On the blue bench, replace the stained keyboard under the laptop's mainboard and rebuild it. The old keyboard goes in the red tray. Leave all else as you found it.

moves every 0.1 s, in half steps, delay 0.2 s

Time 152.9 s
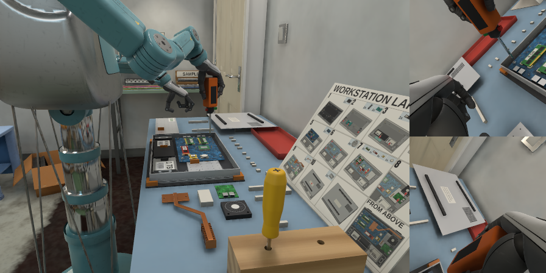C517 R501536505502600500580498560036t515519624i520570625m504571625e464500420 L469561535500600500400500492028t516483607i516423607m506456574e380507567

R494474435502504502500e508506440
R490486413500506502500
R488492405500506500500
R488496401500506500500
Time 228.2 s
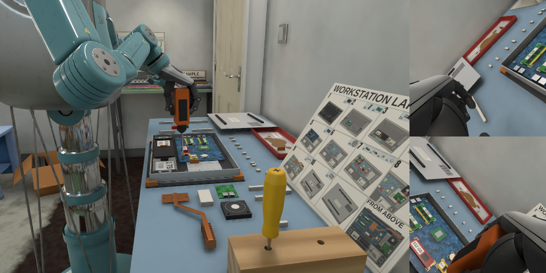C517 R479539451503600500594497533036t516519625i521570625m505570626e446508371 L469561535501600500400501493028t516483607i516423608m506457574e391494580

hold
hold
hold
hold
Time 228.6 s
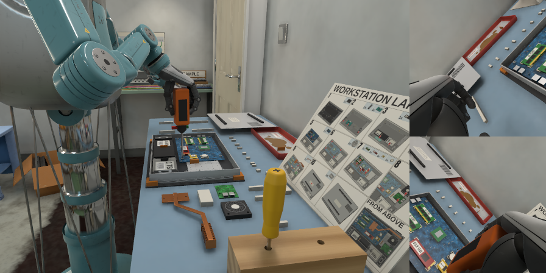C517 R479539451503600500594497533036t516519625i521570625m505570626e446508371 L469561535501600500400501493028t516483607i516423608m506457574e391494580

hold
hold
Rt502530492m500491497
hold
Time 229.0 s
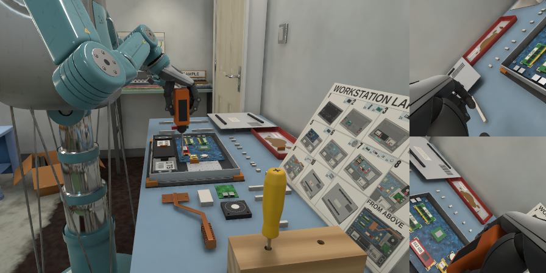C517 R479540451503600500594497533036t516519625i521570625m505570626e446508371 L469561535501600500400501493028t516483607i516423608m506457574e391494580

hold
hold
hold
hold
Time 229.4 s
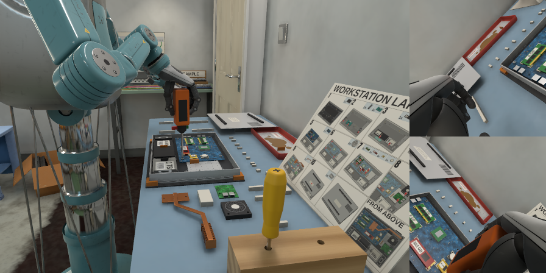C517 R479540451503600500594497533036t516519625i521570625m505570625e446508371 L469561535501600500400501493028t516483607i516423608m506457574e391494580

hold
hold
hold
Rt507529492i498481494m499489496
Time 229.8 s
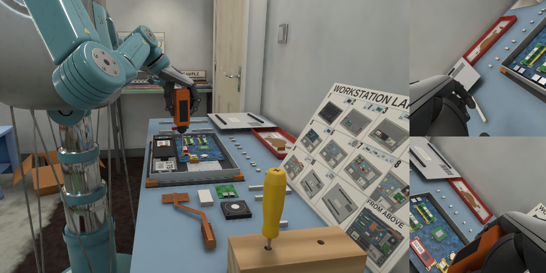C517 R479540451503600500594497533036t513519624i522570625m505571626e445508371 L469561535501600500400501493028t516483607i516423608m506457574e391494580

Rt509529492m499488496
Rt512529492
hold
Rt515529492
